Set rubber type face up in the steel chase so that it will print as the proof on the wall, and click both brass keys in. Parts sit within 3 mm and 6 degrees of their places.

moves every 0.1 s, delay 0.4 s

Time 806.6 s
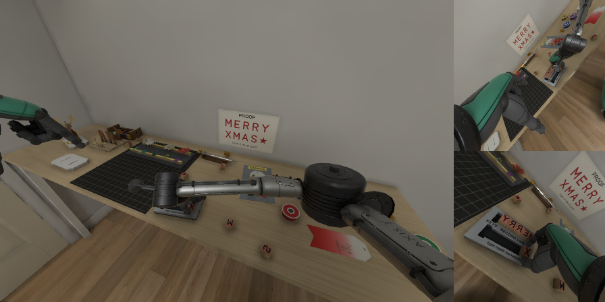C533 R471613335501600500521500598016t516526624i515570626m507545563r490543556l478542551e551558302 L409544314500600500435500424072t515512623i515395624m506457575r490460566l479461559e372540229 E495526

R505482500500499500500m500499504r500500502l500500502 L517519501500506500500t500489501i500516501
R516481499500496500500m500500502r500500502 L527526502500514500500t500488500i500511500
R530482498500492500500m500500501r500500502 L536531503500524500500t500490500i500511500
R543483498500487500500r500500502l501500501e555488498 L543533503500533500500t500489500i500512500
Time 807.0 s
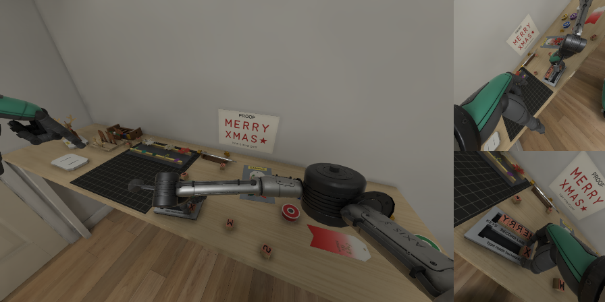C533 R471613335501600500521500598018t515524624i516570626m506545570r490541562l478540556e551558302 L410545314500600500435500424070t515511623i515397624m506457575r490460566l479461559e372540229 E495526

R553483497500483500500r500499501e567486491 L547534504500538500500t500489500i500511500
R558484496499480500500r500499501e574486482 L547531504500541500500t500490500i500505500
R560485496499479500500l500499501e575488473 L546529503500541500500t500490500i500505500
R560487496499479500500e573489463 L545527502500542500500t500500499e524522549
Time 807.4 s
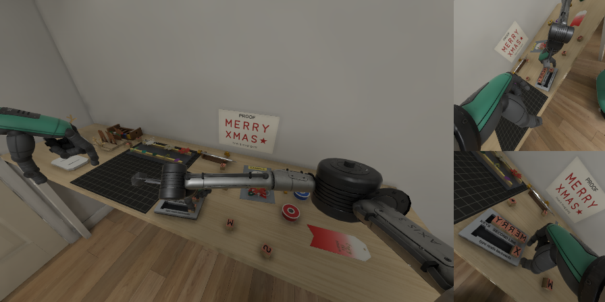C533 R477605334501600500515500599018t515524624i516570626m506544574r490541564l478540558e559555303 L420555314500600500422500438046t515497625i515415626m506457575r490460566l479461559e372542232 E495526

R561488496499479500500e569489454 L543526503500542500500t501487498i502518496m500500498r500499498l500500499e529518548
R561487496500478500500e563489446 L543525503500542500500t500498500i500501500m500499500r500499500l500501500
R562489495500478500500e554489441 L543525502500541500500t499496500l500500501
R562489496499479499500 L543524503500541500500t499501501m500500501r500500501l500500501
